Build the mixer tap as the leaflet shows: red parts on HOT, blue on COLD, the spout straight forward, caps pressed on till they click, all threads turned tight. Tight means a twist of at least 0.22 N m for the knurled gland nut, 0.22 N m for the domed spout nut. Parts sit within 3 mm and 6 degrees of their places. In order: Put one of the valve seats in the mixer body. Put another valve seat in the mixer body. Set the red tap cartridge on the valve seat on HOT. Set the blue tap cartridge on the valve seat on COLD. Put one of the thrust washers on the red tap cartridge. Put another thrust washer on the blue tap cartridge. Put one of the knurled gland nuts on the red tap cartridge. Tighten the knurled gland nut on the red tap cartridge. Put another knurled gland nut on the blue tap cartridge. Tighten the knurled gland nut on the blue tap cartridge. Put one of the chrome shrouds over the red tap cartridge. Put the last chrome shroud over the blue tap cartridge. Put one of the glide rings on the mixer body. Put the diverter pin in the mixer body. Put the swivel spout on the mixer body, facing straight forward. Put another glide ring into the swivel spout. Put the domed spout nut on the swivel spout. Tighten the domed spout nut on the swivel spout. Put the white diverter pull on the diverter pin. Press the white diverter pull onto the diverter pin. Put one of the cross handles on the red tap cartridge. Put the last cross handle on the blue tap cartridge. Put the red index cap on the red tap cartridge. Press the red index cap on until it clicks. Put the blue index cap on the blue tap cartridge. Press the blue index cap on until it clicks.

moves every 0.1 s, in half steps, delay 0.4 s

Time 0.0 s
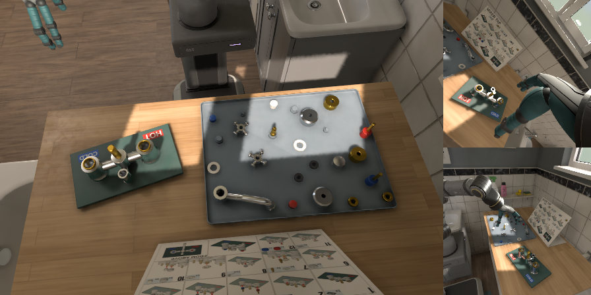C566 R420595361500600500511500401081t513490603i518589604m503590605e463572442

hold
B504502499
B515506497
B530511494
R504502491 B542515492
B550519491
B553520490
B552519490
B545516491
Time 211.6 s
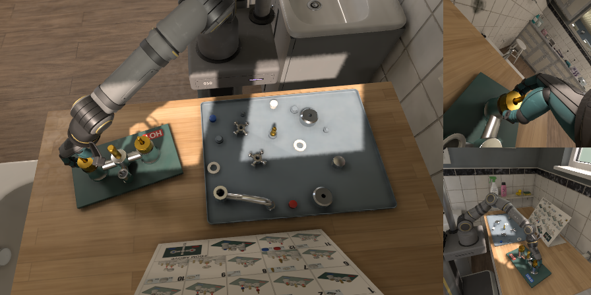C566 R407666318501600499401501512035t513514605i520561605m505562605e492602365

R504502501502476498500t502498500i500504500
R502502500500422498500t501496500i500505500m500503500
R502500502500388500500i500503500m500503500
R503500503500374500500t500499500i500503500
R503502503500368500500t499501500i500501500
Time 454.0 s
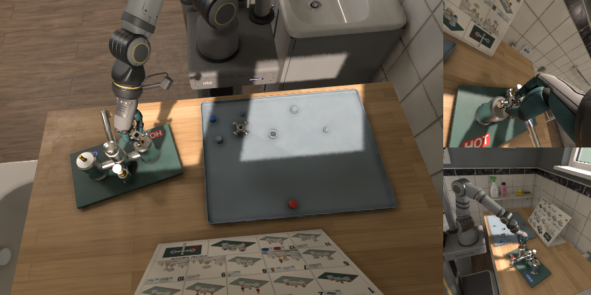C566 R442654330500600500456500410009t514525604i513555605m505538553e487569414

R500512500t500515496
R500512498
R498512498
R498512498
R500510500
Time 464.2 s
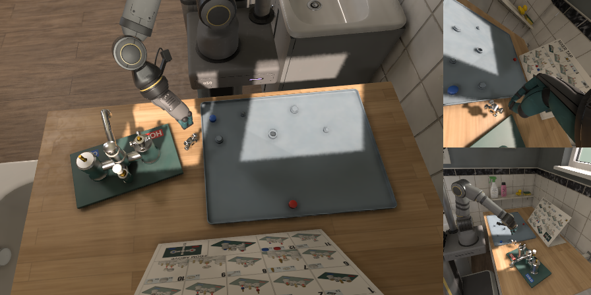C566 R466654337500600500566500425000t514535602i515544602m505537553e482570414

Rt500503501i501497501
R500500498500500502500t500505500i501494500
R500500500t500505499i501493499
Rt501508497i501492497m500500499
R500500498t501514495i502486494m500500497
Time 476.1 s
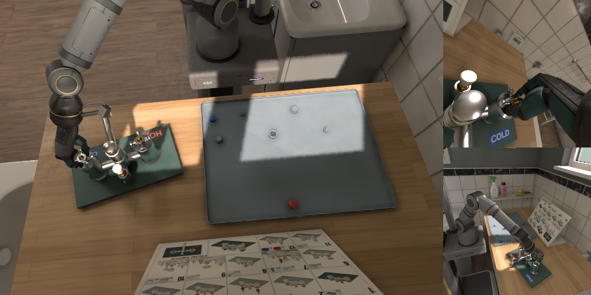C566 R407661319500600500456500410009t513525604i513555605m506538553e465581395

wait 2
Rt501510498i502491498
Rt500502500i500498500
R500502498500502500500t500499500i500501500
Rt500499500i500501500
Rt500498500i500502500
R500500500t500498500i500502500
Rt500493500i500505500m500499503
Rm500500505
Rm500500506
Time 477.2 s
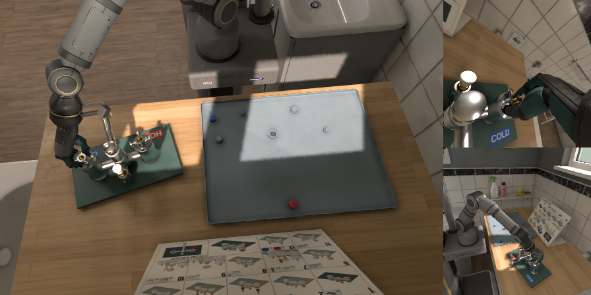C566 R407661319501600500455500411012t512523605i513557605m506538553e465581395

R500496500m500500505
R500478500m499500504
R502454498m499499503
R519428496498502498500m500500502
R543420493497504495500t500502500i500498500m500500502
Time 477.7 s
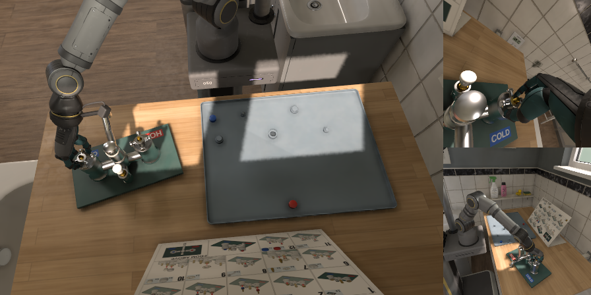C566 R407661319501600500455500411021t512516605i513562605m506537558e465581395

R577444487495506493500t501505499i501497500m500500501
R604480483495508493500t500502500i500499500
R622510478496508491500t500505499i500496499
R626524477495506493500t500499500i499500500
R628530478495506493500
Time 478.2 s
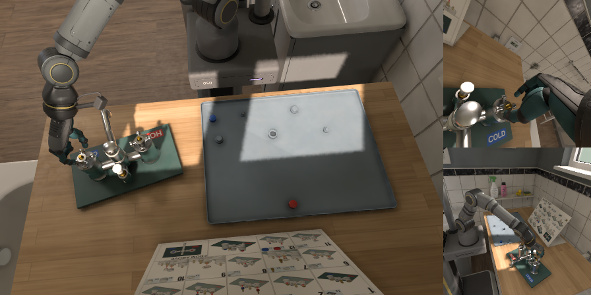C566 R410650318502600499454500411021t512516605i513562605m505537562e469578397

R628530478495506493500
R628530480496506491500
R626530479494506490500
R626530479494506490500
R628530478496506491500
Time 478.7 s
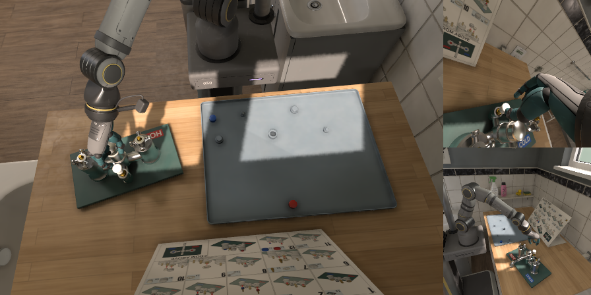C566 R439652313507600494449499414017t513519604i512560605m505536562e483573401

R628530478496508491500
R628530478495508493500
R628532480494508492500
R630530478494506492500
R630530478494506490500
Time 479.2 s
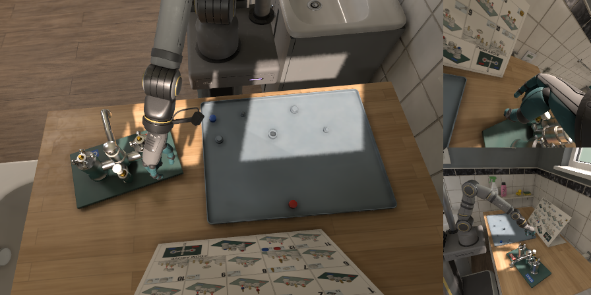C566 R464658308513599490445499416018t513518604i512561605m505536562e490572401

R628530478496506491500
R628530480495508493500
R628530480494508492500
R628530480494508492500
R626530479494506490500
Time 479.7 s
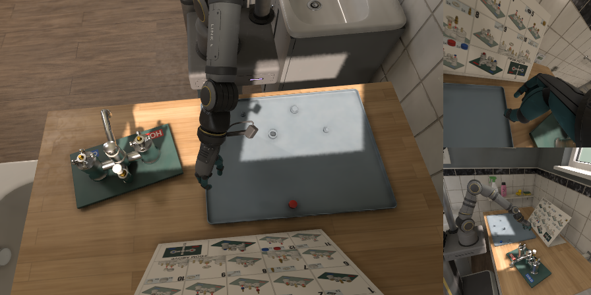C566 R496665303518597485440499420018t513518604i512561605m505536562e507576396

R622530478496506491500
R611528482495506493500
R581532486
R549532491497502495500
R521524497
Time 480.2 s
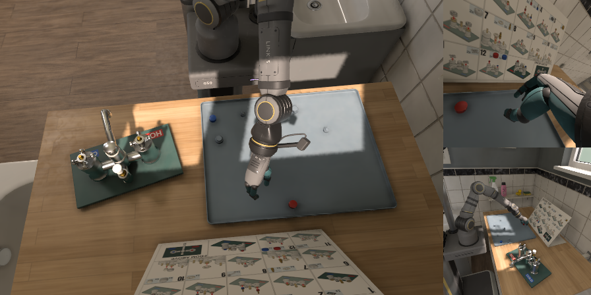C566 R525672298523595480436499423018t513518604i512561605m505536562e524584392

R506512499
hold
hold
hold
hold
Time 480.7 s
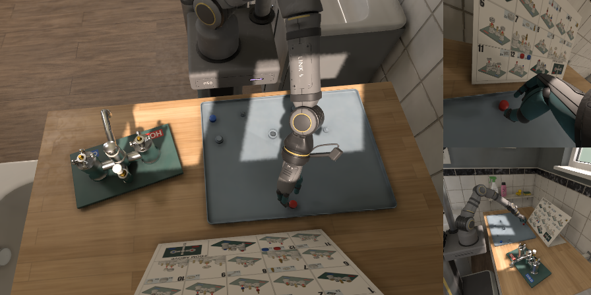C566 R540678295526594478434500425018t513518604i512561605m505536562e531591391

hold
R496498499
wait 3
R500512492
R499524485
R502534484
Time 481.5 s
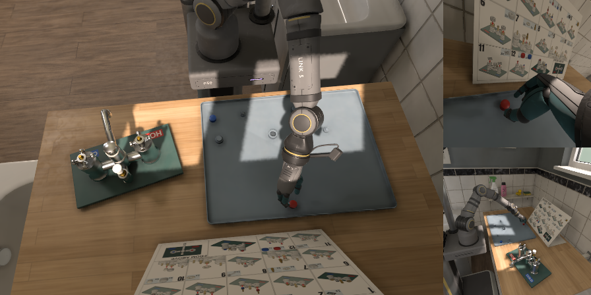C566 R540678295526594478434500425018t513518604i512561605m505536562e531591391

R505534489
R505524495
hold
R498502500
Rt500502500i500498500
Rt500504500i500496500
